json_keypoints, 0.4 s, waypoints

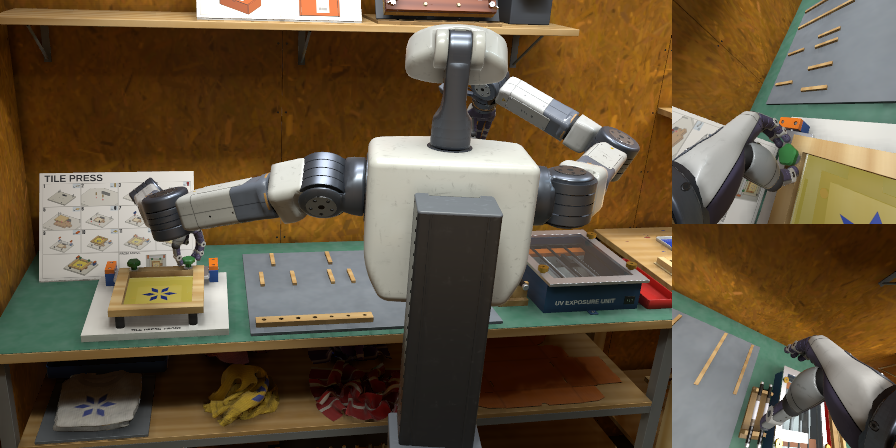R 613 -125 405, 0 0 -100, 100 0 0, 96, tips 15 -12 123, 21 106 124, 4 106 125, -13 107 122, -28 104 102. L 514 599 99, 0 0 -100, -82 57 0, 38, tips 15 -21 124, 24 -74 125, 6 -73 125, -10 -42 56, -22 -42 51. Base. Camera -1191 162 869, 93 3 -36, 4 -100 4
{"right": {"points": [613.0, -124.6, 525.1, 554.9, -124.6, 405.2, 670.9, -124.6, 405.1], "thumb": [15.0, -12.0, 123.1], "index": [21.1, 105.6, 124.2], "middle": [4.0, 106.3, 125.3], "ring": [-12.5, 106.7, 121.6], "little": [-28.1, 104.4, 102.2]}, "left": {"points": [514.5, 599.3, 219.3, 490.4, 616.0, 99.3, 538.0, 582.8, 99.2], "thumb": [15.1, -20.6, 124.3], "index": [23.7, -73.8, 125.2], "middle": [5.9, -73.5, 125.1], "ring": [-9.7, -41.5, 56.4], "little": [-21.9, -41.9, 50.8]}, "base": [0.0, 0.0, 0.000]}

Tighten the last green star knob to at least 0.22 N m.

{"right": {"points": [611.6, -124.9, 525.4, 553.6, -124.9, 405.4, 669.6, -124.9, 405.4]}, "left": {"points": [513.8, 599.4, 219.7, 482.2, 599.9, 99.8, 544.6, 599.1, 99.6], "thumb": [14.6, -17.7, 124.4], "index": [23.6, -74.7, 125.2], "middle": [5.9, -75.8, 125.0], "ring": [-9.7, -40.8, 62.0], "little": [-21.5, -39.1, 58.4]}, "base": [0.1, -0.4, 0.000]}
